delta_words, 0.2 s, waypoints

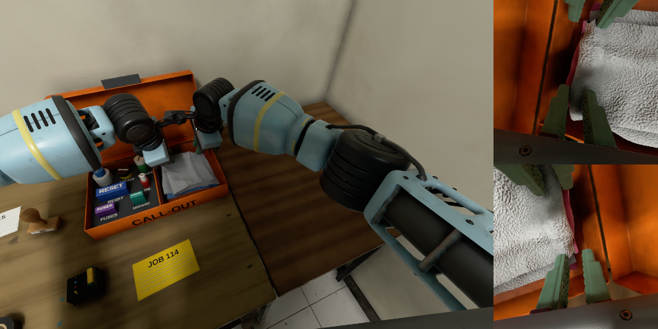R -140 446 460, -35 90 24, -36 -37 85, 16. L -217 447 422, 2 92 40, 36 37 -86, 16. Base. Head -6 49. Camera 1306, 0 75 66, 100 0 0

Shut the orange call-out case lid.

R left 1 up 14 away 6 tipaway 1 L left 3 up 13 away 6 tipaway 0 B500500500
